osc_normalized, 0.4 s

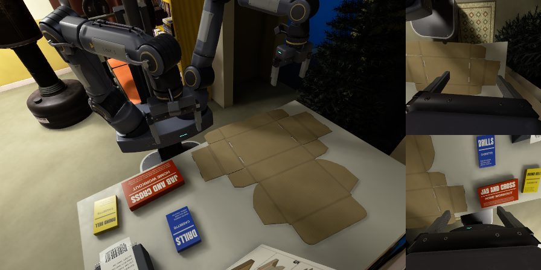R 446 8 214, 0 0 -100, 0 -100 0, 110. L 330 460 204, 0 0 -100, 1 100 0, 110. Base. Camera 885 -46 611, -70 20 -69, 35 93 -9

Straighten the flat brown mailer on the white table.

[0.000, -0.003, 0.000, 0.000, 0.000, 0.000, -1.00, 0.065, -0.177, 0.002, 0.002, 0.002, -0.014, -1.00, -0.030, 0.140, 0.020]
